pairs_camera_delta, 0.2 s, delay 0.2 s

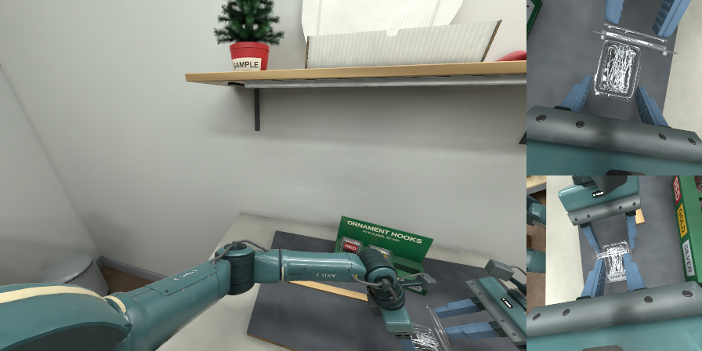R 399 317 379, -67 58 46, 28 -39 88, 28. L 339 375 424, 48 85 23, -28 39 -88, 67. Base. Camera 548, 0 -91 -41

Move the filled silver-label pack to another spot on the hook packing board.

R: position x=-36 y=+11 z=+16 rotation rx=+0.5 ry=+0.0 rz=+0.0 | L: position x=-1 y=-2 z=-1 rotation rx=+0.5 ry=+0.0 rz=+0.0 grip=+15
